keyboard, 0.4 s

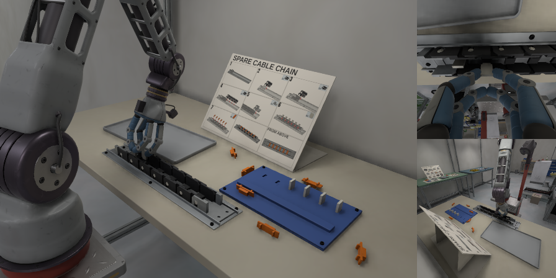R -184 435 860, -30 91 -30, 71 0 -71, 17, tips 19 -15 146, 18 17 146, -18 7 143, -18 -6 143. Base. Camera 1341, 1 42 91, 100 -3 0

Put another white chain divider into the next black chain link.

> f2 w1 x15 thumb 0 -2 1 index 0 1 0 middle 0 1 0 ring 0 -1 0
